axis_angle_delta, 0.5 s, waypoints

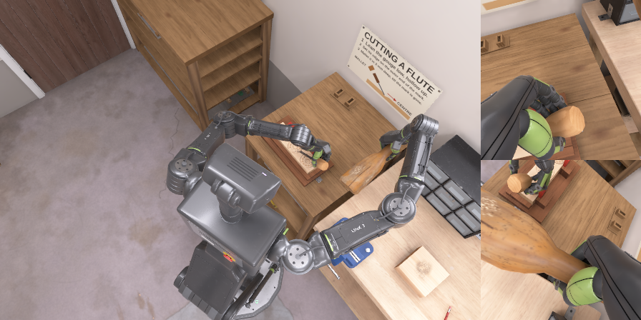R 581 -307 1094, -18 -37 -91, 27 87 -41, 0, tips 15 46 121, 22 49 125, 5 43 122, -12 47 122, -27 47 108. L 469 -108 986, -27 -36 -90, -96 18 22, 30, tips -1 -23 122, 22 -66 124, 4 -70 126, -12 -72 122, -27 -67 109. Base. Camera -173 -203 2278, 33 26 -91, 59 -81 -2

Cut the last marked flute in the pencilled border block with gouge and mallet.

right position: -0.1 0.1 0.2; rotation: 0.38 0.93 -0.02 1.1; gripper: 0.0; thumb: 0.7 3.7 -2.5; index: -0.5 -3.2 -2.0; middle: 0.0 -0.6 -0.5; ring: 0.0 0.0 -0.1; little: 0.1 -0.1 0.0
left position: 0.1 0.2 0.0; gripper: 1.5; thumb: 1.1 -3.4 -1.1; index: -0.1 1.4 -0.4; middle: 0.0 1.3 -0.4; ring: 0.0 0.8 -0.1; little: 0.0 0.0 0.0
base: 0.0 0.0 0.0
